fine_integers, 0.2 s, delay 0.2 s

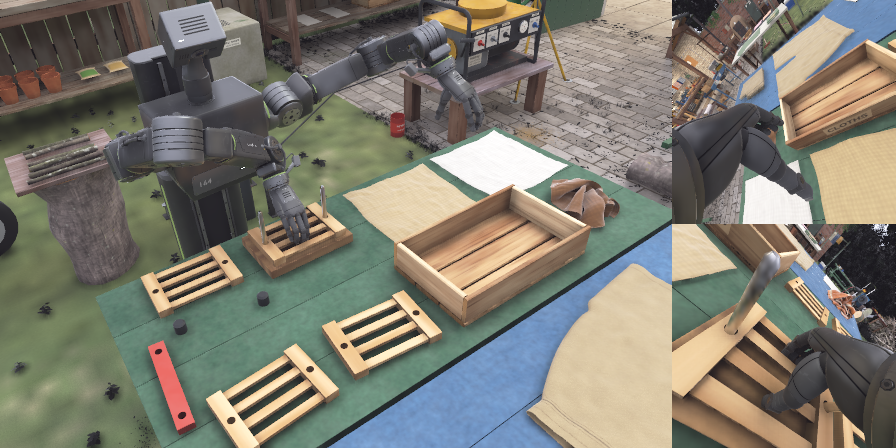R 341 64 45, 0 0 -100, 100 -6 0, 61, tips 12 4 104, 17 76 106, 3 78 105, -11 77 102, -23 77 91. L 477 455 251, 0 -1 -100, -98 -21 0, 81, tips 13 10 103, 18 -89 104, 3 -90 105, -11 -90 102, -24 -88 86. Base. Camera 1284 -450 858, -66 44 -60, 59 80 -6
34142,6362,4494,22825,21508,7,6055,1230,371,10448,1702,7580,10551,329,7793,10535,-1074,7657,10182,-2300,7682,9070,47734,45513,25060,24373,-19721,78,8060,1267,1035,10330,1773,-8906,10425,334,-8955,10524,-1053,-9011,10210,-2366,-8790,8572,0,0,0

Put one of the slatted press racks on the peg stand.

34717,6284,8768,22824,21515,-4,2460,1367,2286,10368,1702,6575,10560,333,7100,10467,-1076,7716,10181,-2298,7700,9064,47726,45505,25069,24378,-19726,73,8060,1267,1035,10330,1773,-8906,10425,334,-8956,10524,-1053,-9011,10210,-2366,-8790,8572,1,-8,1
